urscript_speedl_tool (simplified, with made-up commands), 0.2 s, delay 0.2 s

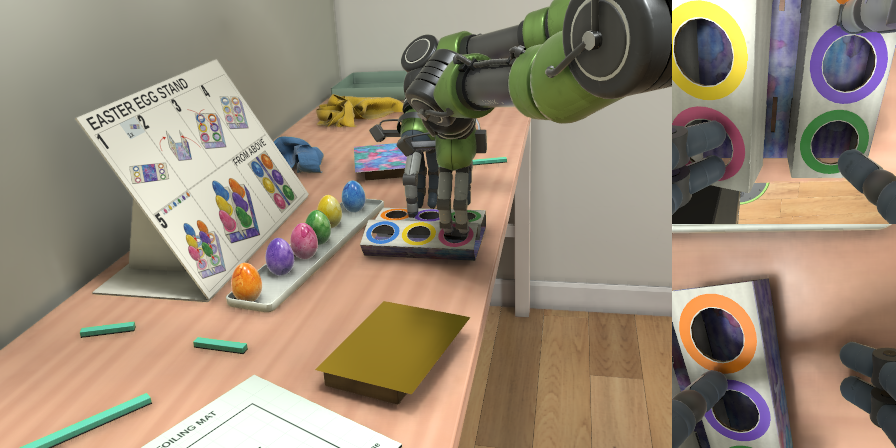R 98 427 1127, -7 98 -18, 33 20 92, 69, tips 0 -44 145, 12 42 147, -12 42 147. L 150 411 1028, 4 99 13, 31 -14 94, 67, tips 0 41 141, 12 -42 142, -12 -43 142. Base. Camera 462, -3 37 93, 100 9 0

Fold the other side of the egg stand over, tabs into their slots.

right: speedl(in_tool([0.000, 0.000, 0.000, 0.00, 0.00, 0.00]), a=5)
right: rq_move(116)
right: set_thumb([0.000, 0.000, 0.000])
right: set_index([0.000, 0.000, 0.000])
right: set_middle([0.000, 0.000, 0.000])
left: speedl(in_tool([0.000, 0.000, 0.000, 0.00, 0.00, 0.00]), a=5)
left: rq_move(126)
left: set_thumb([0.000, 0.000, 0.000])
left: set_index([0.000, 0.005, 0.000])
left: set_middle([0.000, 0.000, 0.000])
set_base([0.000, 0.000, 0.00])
